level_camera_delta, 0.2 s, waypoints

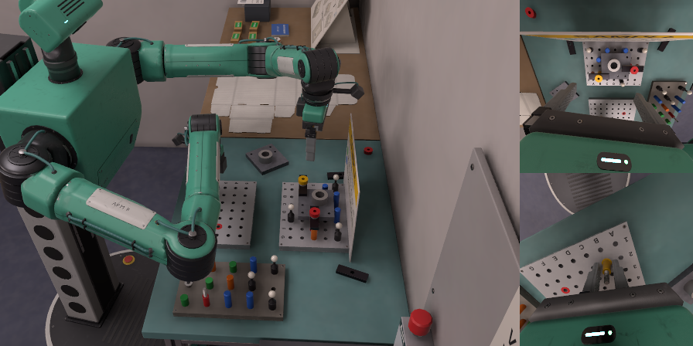R -162 985 1057, 0 100 -1, 29 1 96, 23. L 111 788 1011, 0 100 0, -24 0 -97, 110. Camera 1886, -2 66 75, 100 3 0

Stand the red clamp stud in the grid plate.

R500494500
